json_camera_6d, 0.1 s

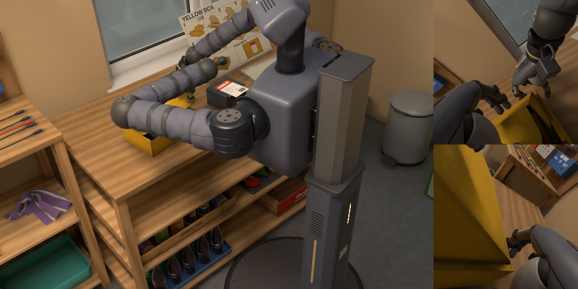R -193 -161 1878, -9 81 58, -94 12 -32, 54, tips 14 12 124, 24 81 125, 6 81 125, -10 40 66, -22 39 60. L -124 -180 1700, -14 65 75, 71 59 -37, 51, tips 15 -13 124, 24 -80 125, 6 -79 125, -10 -40 66, -21 -39 60. Base. Camera 1064, -6 -79 -62
{"right": {"position": [-0.193, -0.161, 1.878], "rotation": [0.326, 0.578, -0.748, -0.941, 0.121, -0.317], "gripper": 0.054, "thumb": [0.014, 0.012, 0.124], "index": [0.024, 0.081, 0.125], "middle": [0.006, 0.081, 0.125], "ring": [-0.010, 0.040, 0.066], "little": [-0.022, 0.039, 0.060]}, "left": {"position": [-0.124, -0.180, 1.700], "rotation": [0.685, -0.481, 0.547, 0.714, 0.591, -0.375], "gripper": 0.051, "thumb": [0.015, -0.013, 0.124], "index": [0.024, -0.080, 0.125], "middle": [0.006, -0.079, 0.125], "ring": [-0.010, -0.040, 0.066], "little": [-0.021, -0.039, 0.060]}, "base": [0.000, 0.000, 0.000]}

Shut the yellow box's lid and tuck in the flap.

{"right": {"position": [-0.186, -0.155, 1.876], "rotation": [0.323, 0.580, -0.748, -0.941, 0.115, -0.317], "gripper": 0.054, "thumb": [0.014, 0.012, 0.124], "index": [0.024, 0.081, 0.125], "middle": [0.006, 0.081, 0.126], "ring": [-0.010, 0.040, 0.066], "little": [-0.021, 0.039, 0.059]}, "left": {"position": [-0.124, -0.180, 1.701], "rotation": [0.684, -0.482, 0.547, 0.714, 0.593, -0.371], "gripper": 0.049, "thumb": [0.016, -0.015, 0.124], "index": [0.024, -0.080, 0.125], "middle": [0.006, -0.079, 0.125], "ring": [-0.010, -0.040, 0.065], "little": [-0.021, -0.039, 0.059]}, "base": [0.000, 0.000, 0.000]}
